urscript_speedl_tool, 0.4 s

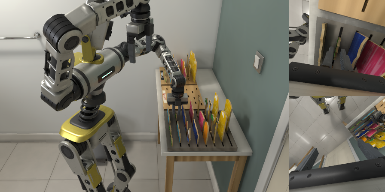R -16 369 874, 0 100 0, 48 0 88, 110. L 175 867 1180, 0 100 0, 100 0 0, 19. Base. Camera 927, -1 54 84, 100 1 0

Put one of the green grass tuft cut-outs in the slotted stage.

speedl(in_tool([0.000, 0.000, 0.000, 0.00, 0.00, 0.00]), a=5) # right
rq_move(0) # right
speedl(in_tool([0.001, -0.001, 0.042, 0.00, 0.00, 0.00]), a=5) # left
rq_move(210) # left
set_base([0.000, 0.000, 0.000])
